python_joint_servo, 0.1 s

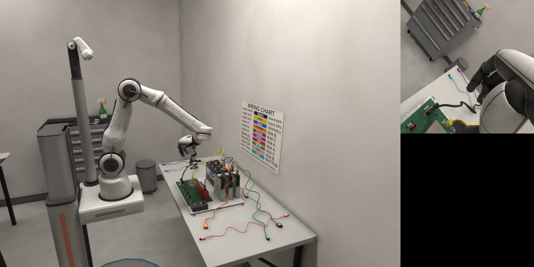R joints 8 12 117 -100 -93 64, 475 130 237, 10 31 -95, -30 92 27, 41, tips 22 23 171, 22 110 172, 9 62 105, -14 57 94, -30 56 85. Torso joints 535. Base. Camera 80 -1195 814, 33 90 -29, 94 -34 -1
arm.servo_j([0.147, 0.209, 2.049, -1.742, -1.625, 1.119])
arm.gripper.move(0.041)
arm.move_thumb(0.022, 0.023, 0.171)
arm.move_index(0.022, 0.110, 0.172)
arm.move_middle(0.009, 0.062, 0.105)
arm.move_ring(-0.014, 0.057, 0.094)
arm.move_little(-0.030, 0.056, 0.085)
torso.move(0.535)
base.move(0.000, 0.000, 0.000)

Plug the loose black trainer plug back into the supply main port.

arm.servo_j([0.148, 0.204, 2.059, -1.723, -1.620, 1.112])
arm.move_thumb(0.022, 0.024, 0.171)
